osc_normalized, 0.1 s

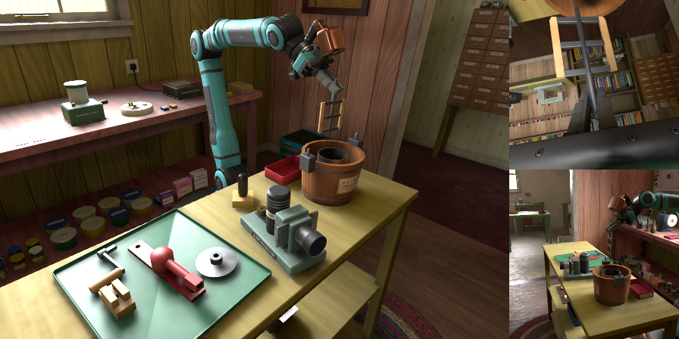R 532 -203 343, 80 -21 -56, 25 97 0, 10. Camera 758 -1060 556, -43 77 -47, 87 49 1

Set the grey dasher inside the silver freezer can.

[0.003, 0.017, -0.056, -0.002, -0.009, 0.038, 1.00]
